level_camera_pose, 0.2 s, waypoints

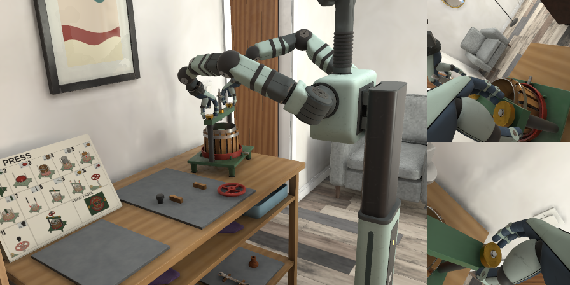R 56 371 1803, 2 100 0, -71 1 70, 44, tips 13 11 105, 20 68 106, 6 68 105, -9 34 55. L -35 373 1582, 1 100 0, -74 0 -68, 48, tips 13 -9 104, 20 -70 105, 5 -70 105, -8 -34 55. Base. Camera 643, -1 30 95, 100 5 0
R514593701502600500429501570044t500500500i500500500m500500500r500500500 L491593646501600500426500432048t500500500i500500500m500500500r500500500 B500500500

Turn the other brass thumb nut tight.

R514593701501600499400501509035t500506500i500498500m500494500 L492593646500600500427500432049t501500500
